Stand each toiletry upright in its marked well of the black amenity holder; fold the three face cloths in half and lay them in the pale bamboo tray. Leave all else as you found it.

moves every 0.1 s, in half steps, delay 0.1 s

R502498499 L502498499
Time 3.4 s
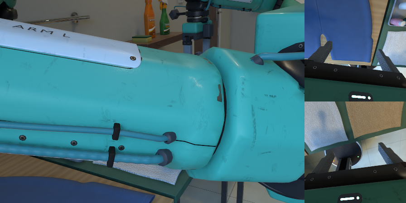C521 R533556467501600500556500583110e612514513 L428552381500600500555500583110e442510291

B501497500
B503491500
B505482500
B507473500
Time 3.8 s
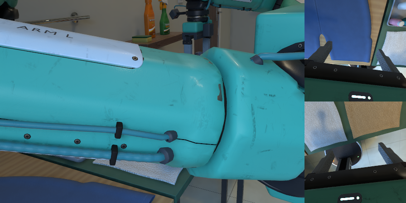C521 R533555469501600500556500583110e613514514 L429552383501600501555499583110e443510292

B510464500
B512456500
B514450500
B515445500
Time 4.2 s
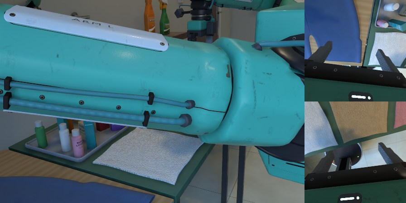C521 R539556486501600500556500583110e618514529 L435552401501600500555499583110e448510307

B516440500
B517436500
B518435500
B518434500
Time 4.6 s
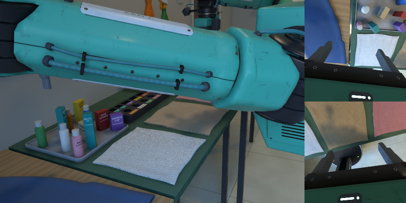C521 R548556513501600500556500583110e626514554 L444552427500600500555500583110e457510333

B518435500
B517438500
B516440499
B515445500
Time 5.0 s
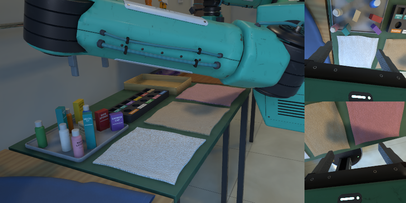C521 R557556540501600500556500583110e636514582 L453552455500600500555500583110e466510360

B514451500
B512458500
B509465500
B507474500
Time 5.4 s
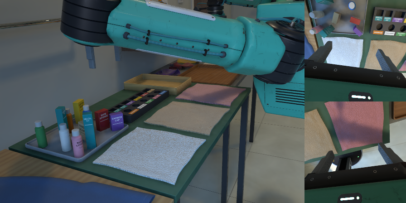C521 R564556561501600499556500583110e643514604 L460552475500600500555500583110e473510382

B505483500
B502493500
hold
hold
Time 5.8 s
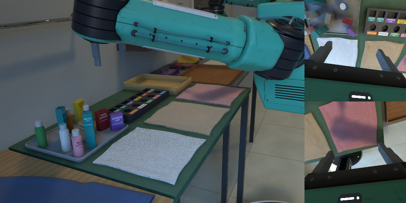C521 R566556567501600499556500583110e646514612 L462552481500600500555500583110e476510390

hold
hold
hold
hold
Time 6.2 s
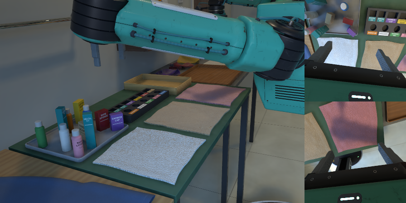C521 R566556566501600500556500583110e646514612 L462552481500600500555500583110e476510390

hold
L499500491500496500460
L495504484500492500460
L490508473500486500460
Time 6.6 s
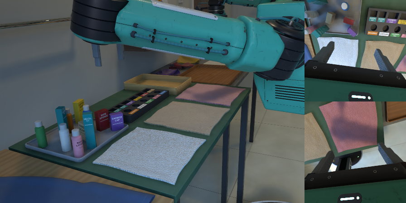C521 R566556566501600500556500583110e646514612 L462552480500600500554500584089e476510389

L484514460500480500464
L480518448500474500500
L477518443500470500500
L477518443501468502500
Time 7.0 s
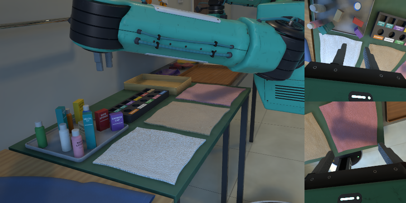C521 R566556566501600500556500583110e646514612 L458556470501600500539500592042e477513382

L477520443501470502500e514512455
L477520443500470500500
L476520442500468500500
L477526443498468501500
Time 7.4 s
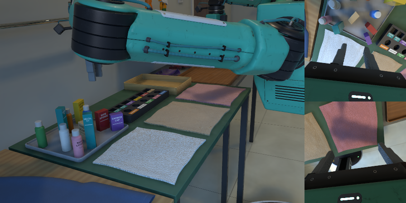C521 R566556566501600500556500583110e646514612 L452560458500600501516499599042e480516371

L479530447498470501500
L482536454500470500500
L483544459500470500500
L487548470500476500500
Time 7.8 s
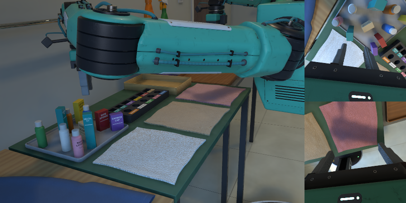C521 R566556566501600500556500583110e646514612 L448568447500600500492500600042e484521363

L494548480500484500500e506510487
L499536491500492500500
L501522497
hold
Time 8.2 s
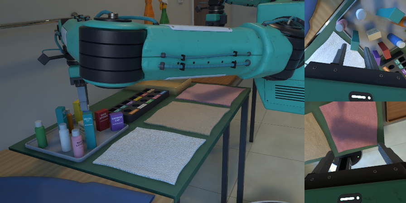C521 R566556566501600500556500583110e646514612 L446578443500600500482500598042e485524359

hold
L503498501
hold
hold
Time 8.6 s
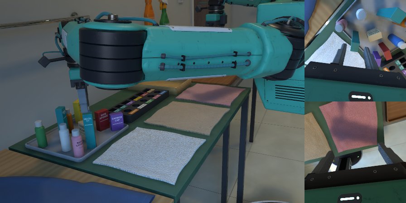C521 R566556566501600500556500583110e646514612 L446579443500600500482500598042e485524359

hold
L503496501
hold
hold
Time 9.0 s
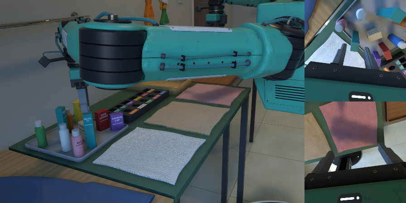C521 R566556566501600500556500583110e646514612 L446579444500600500482500598042e485524359

hold
L503502498
L503510498
L502522499
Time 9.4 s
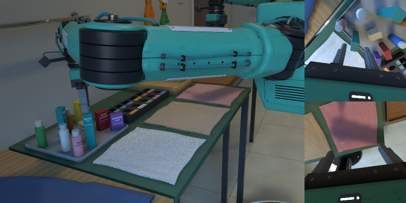C521 R566556566501600500556500583110e646514612 L446579443500600500482500598042e485524359

L502532499
L502536499
L503532498
L503524498
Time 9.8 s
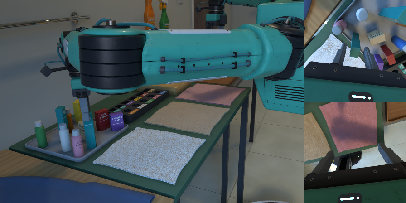C521 R566556566501600500556500583110e646514612 L446586443500600500482500598042e485527359

L502514499
L503506501
hold
L502498499
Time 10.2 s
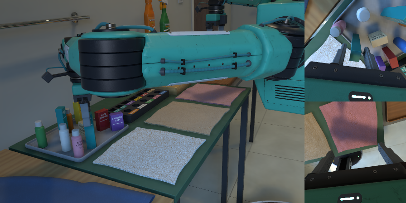C521 R566556566501600500556500583110e646514612 L446590443500600500482500598042e485528359

hold
L502498499499500503496
hold
L502498499500500500496
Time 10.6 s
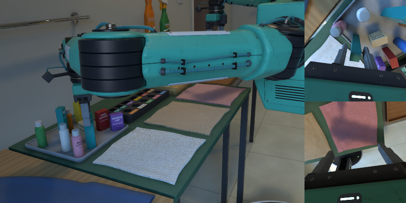C521 R566556566501600500556500583110e646514612 L446590443499600500482500598038e485528359

hold
L502498499500500500496
hold
L503498501500500500496
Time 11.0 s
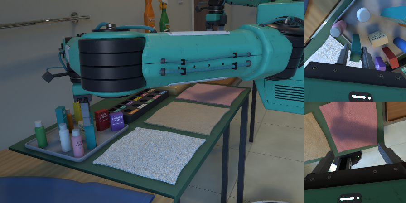C521 R566556566501600500556500583110e646514612 L446590443500600500482500598031e485528359

hold
L502498499500500500496
hold
L502498499500500500496
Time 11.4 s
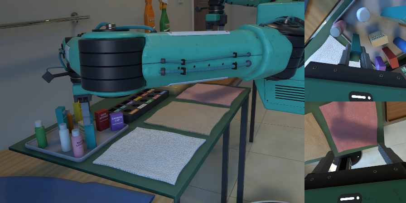C521 R566556566501600500556500583110e646514612 L446590443500600500482500598023e485528359

hold
L501498502500500500496
hold
L502498499
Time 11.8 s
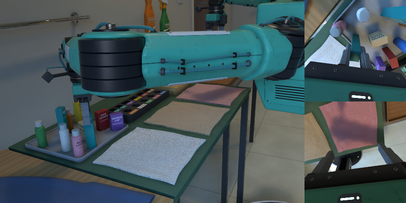C521 R566556566501600500556500583110e646514612 L446590443500600500482500598022e485528359

hold
hold
L503490501
L503478501
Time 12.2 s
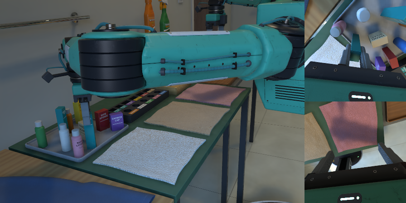C521 R566556566501600500556500583110e646514612 L446589443500600500482500598022e485528359

L502460499
L502446499
L502432499e501476504
L503424501500498500500e500472507
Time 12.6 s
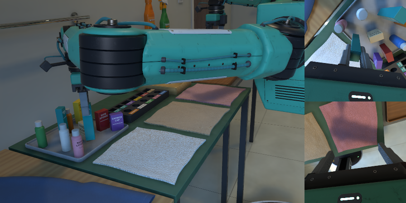C521 R566556566501600500556500583110e646514612 L446580443500600500482500598022e485526359

L503422508500492500500
L504426517500484500500
L507442536498476501500
L511462557500472500500
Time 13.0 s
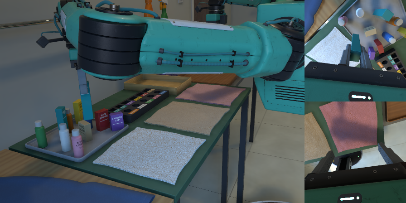C521 R566555566501600500556500583110e646514612 L447564446500600500473500596022e485521361

L513482571500472500500
L512492576500470500500e476476566
L513498578501470502500e477480568
L513498575501470502500e481484565
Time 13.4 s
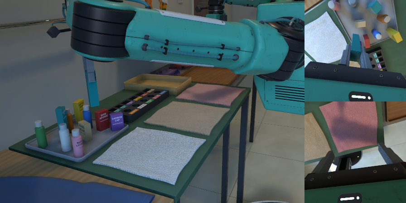C521 R566556566501600500556500583110e646514612 L449561462500600499452501588022e480516373

L513500575503470501500e482488567
L513498575502470499500e484486570
L514498577500470500500e486488574
L512498576501470502500e489490574
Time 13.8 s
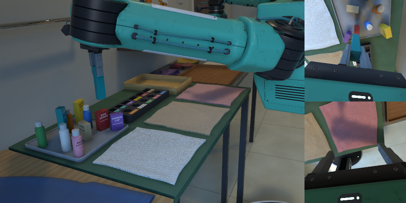C521 R566556566501600500556500583110e646514612 L451561478500600500434501575022e476512387

L512498576501470502500e493488574
L513500575501470502500
L514508572501470502500
L512522569502472499500
